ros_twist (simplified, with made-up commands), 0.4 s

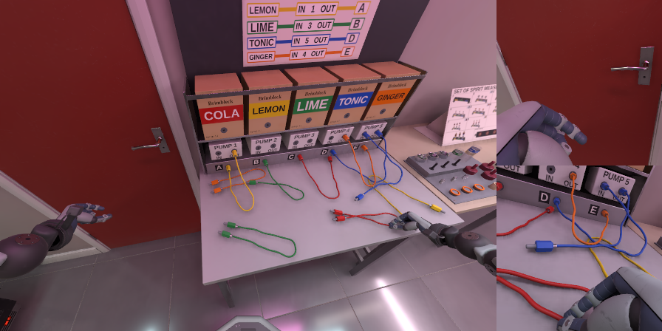R 457 -539 13, 19 50 -85, 95 -31 4, 0, tips 14 32 105, 14 42 105, 6 38 53, -9 36 47. L 404 410 190, 53 -36 -77, -57 -82 -1, 17, tips 13 -19 104, 13 -60 105, 5 -36 62, -8 -34 55. Base. Head 0 45. Camera 134 -1 650, 71 0 -71, 0 -100 0

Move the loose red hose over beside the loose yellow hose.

right_twist: {linear: {x: 0.000, y: 0.000, z: 0.000}, angular: {x: 0.00, y: 0.00, z: 0.00}}
right_gripper: {position: 0.016}
right_thumb: {thumb_x: -0.003, thumb_y: -0.056, thumb_z: 0.009}
right_index: {index_x: -0.007, index_y: 0.057, index_z: 0.009}
right_middle: {middle_x: 0.000, middle_y: -0.004, middle_z: 0.014}
right_ring: {ring_x: 0.001, ring_y: -0.005, ring_z: 0.017}
left_twist: {linear: {x: 0.000, y: 0.000, z: 0.000}, angular: {x: 0.00, y: 0.00, z: 0.00}}
left_gripper: {position: 0.017}
left_thumb: {thumb_x: 0.000, thumb_y: 0.000, thumb_z: 0.000}
left_index: {index_x: 0.000, index_y: 0.000, index_z: 0.000}
left_middle: {middle_x: 0.000, middle_y: 0.000, middle_z: 0.000}
left_ring: {ring_x: 0.000, ring_y: 0.000, ring_z: 0.000}
cmd_vel: {linear: {x: 0.000, y: 0.000}, angular: {z: 0.000}}
head: {pan: 0.00, tilt: 0.00}
